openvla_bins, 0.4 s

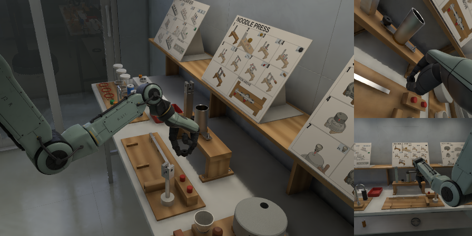R 29 119 1094, 3 94 34, 96 -12 25, 11, tips 20 34 148, 21 74 150, 8 54 76, -13 50 68. Camera 746, 2 -87 -49

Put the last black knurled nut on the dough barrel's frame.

171 75 143 128 103 114 0 128 128 128 128 128 128 128 128 128 128 128 128
